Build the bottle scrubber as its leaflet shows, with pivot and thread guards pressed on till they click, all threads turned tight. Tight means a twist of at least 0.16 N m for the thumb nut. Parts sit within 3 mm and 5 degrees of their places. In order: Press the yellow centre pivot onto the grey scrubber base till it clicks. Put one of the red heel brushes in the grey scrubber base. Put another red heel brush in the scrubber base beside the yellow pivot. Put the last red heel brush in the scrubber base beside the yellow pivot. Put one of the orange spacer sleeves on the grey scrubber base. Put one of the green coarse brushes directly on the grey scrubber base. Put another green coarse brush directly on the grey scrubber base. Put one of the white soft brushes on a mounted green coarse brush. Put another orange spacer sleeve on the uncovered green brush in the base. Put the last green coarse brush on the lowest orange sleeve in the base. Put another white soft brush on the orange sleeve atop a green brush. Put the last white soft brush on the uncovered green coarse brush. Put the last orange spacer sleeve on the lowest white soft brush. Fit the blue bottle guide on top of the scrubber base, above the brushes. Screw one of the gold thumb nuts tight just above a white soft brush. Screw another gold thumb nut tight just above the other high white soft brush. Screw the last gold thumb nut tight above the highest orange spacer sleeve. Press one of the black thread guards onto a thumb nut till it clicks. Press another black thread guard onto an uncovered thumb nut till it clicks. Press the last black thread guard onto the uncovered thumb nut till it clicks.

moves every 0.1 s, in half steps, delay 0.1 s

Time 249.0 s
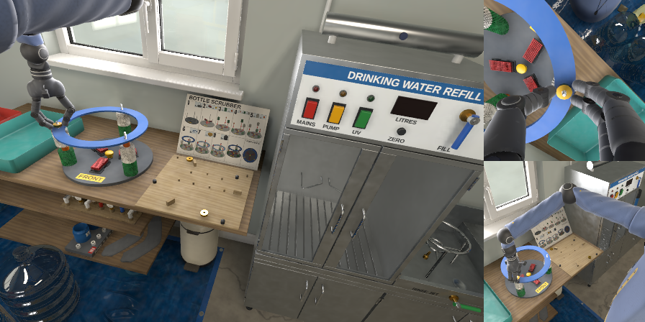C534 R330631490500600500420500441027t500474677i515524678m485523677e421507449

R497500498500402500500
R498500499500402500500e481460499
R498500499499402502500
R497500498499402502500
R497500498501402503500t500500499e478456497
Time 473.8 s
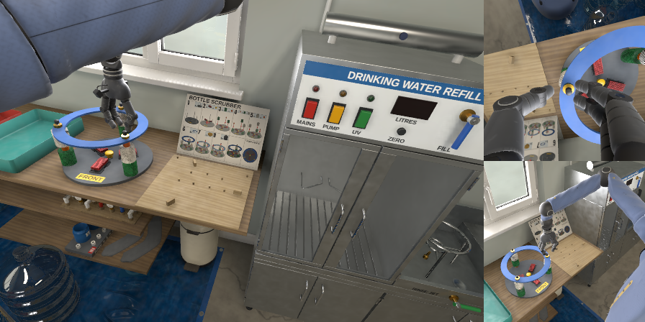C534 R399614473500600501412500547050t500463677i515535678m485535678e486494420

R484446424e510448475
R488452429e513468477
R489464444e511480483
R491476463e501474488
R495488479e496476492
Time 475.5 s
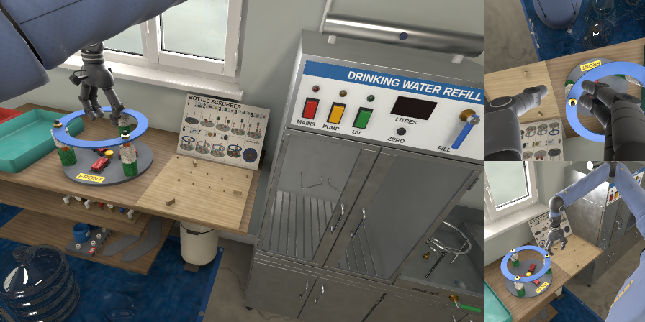C534 R395601456500600500412500547060t500458677i515540678m485540678e488481414

hold
hold
hold
hold
hold
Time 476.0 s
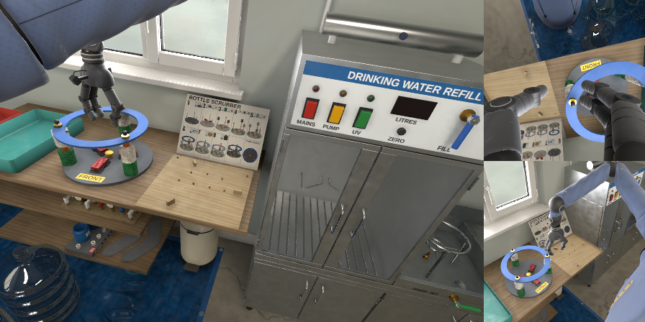C534 R395601456500600500412500547060t500458677i515540678m485540678e488481414

done
